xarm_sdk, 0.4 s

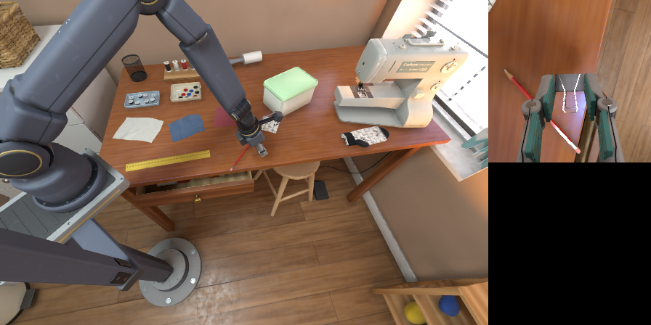R 549 -216 814, 29 -18 -94, -53 -85 0, 31. Camera 167 -419 1393, 44 31 -84, 58 -81 0
arm.set_servo_cartesian([549.0, -216.3, 813.6, 179.9, -20.1, -31.8])
arm.set_gripper_position(278)

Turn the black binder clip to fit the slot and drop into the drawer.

arm.set_servo_cartesian([514.0, -204.8, 816.3, 180.0, -21.6, -49.4])
arm.set_gripper_position(221)
